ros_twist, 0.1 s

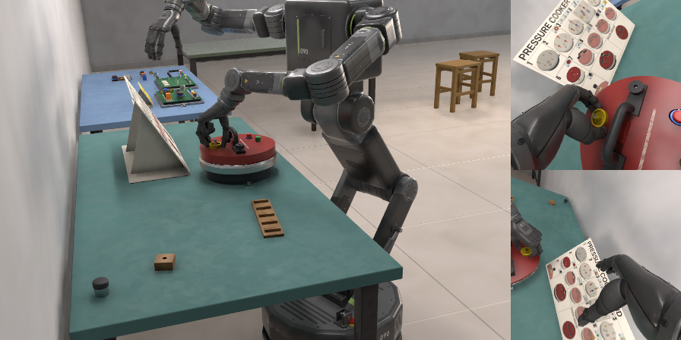R 394 -347 358, 0 0 -100, 94 34 0, 96, tips 15 -12 123, 21 106 124, 4 106 125, -13 107 122, -28 104 102. L 403 -94 110, 0 0 -100, -48 88 0, 35, tips 15 -21 125, 25 -71 126, 6 -71 126, -10 -43 56, -22 -42 51. Base. Camera 1301 1298 609, -57 -75 -34, -79 61 -5

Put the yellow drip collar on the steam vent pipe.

right_twist: {linear: {x: 0.000, y: 0.000, z: 0.000}, angular: {x: 0.00, y: 0.00, z: 0.00}}
right_gripper: {position: 0.096}
right_thumb: {thumb_x: 0.000, thumb_y: 0.000, thumb_z: 0.000}
right_index: {index_x: 0.000, index_y: 0.000, index_z: 0.000}
right_middle: {middle_x: 0.000, middle_y: 0.000, middle_z: 0.000}
right_ring: {ring_x: 0.000, ring_y: 0.000, ring_z: 0.000}
right_little: {little_x: 0.000, little_y: 0.000, little_z: 0.000}
left_twist: {linear: {x: 0.000, y: 0.000, z: 0.000}, angular: {x: 0.00, y: 0.00, z: 0.00}}
left_gripper: {position: 0.047}
left_thumb: {thumb_x: 0.000, thumb_y: 0.028, thumb_z: 0.000}
left_index: {index_x: -0.005, index_y: -0.041, index_z: 0.000}
left_middle: {middle_x: 0.000, middle_y: -0.036, middle_z: 0.000}
left_ring: {ring_x: 0.003, ring_y: 0.004, ring_z: 0.014}
left_little: {little_x: 0.000, little_y: 0.000, little_z: 0.000}
cmd_vel: {linear: {x: 0.000, y: 0.000}, angular: {z: 0.00}}
